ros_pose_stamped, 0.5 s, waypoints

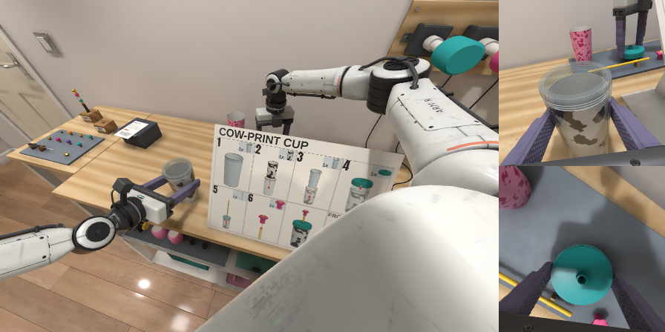R 550 -444 881, 0 0 -100, -42 -91 0, 91. L 549 -86 919, 48 -79 -38, -85 -52 0, 78. Base. Head -35 46. Camera 136 -46 1349, 57 -40 -72, -57 -82 0
right_pose: {position: {x: 0.5499, y: -0.4438, z: 0.8813}, orientation: {x: 0.976, y: -0.217, z: 0.001, w: 0.000}}
right_gripper: {position: 0.0915}
left_pose: {position: {x: 0.5490, y: -0.0864, z: 0.9188}, orientation: {x: 0.724, y: -0.405, z: 0.487, w: 0.273}}
left_gripper: {position: 0.0776}
base: {forward: 0.0000, left: 0.0000, turn_left: 0.000}
head: {pan: -0.610, tilt: 0.798}

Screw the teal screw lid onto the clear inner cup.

right_pose: {position: {x: 0.5597, y: -0.3962, z: 0.9759}, orientation: {x: 0.991, y: -0.133, z: -0.002, w: 0.001}}
right_gripper: {position: 0.0697}
left_pose: {position: {x: 0.5490, y: -0.0863, z: 0.9186}, orientation: {x: 0.724, y: -0.405, z: 0.488, w: 0.274}}
left_gripper: {position: 0.0548}
base: {forward: 0.0000, left: 0.0000, turn_left: 0.001}
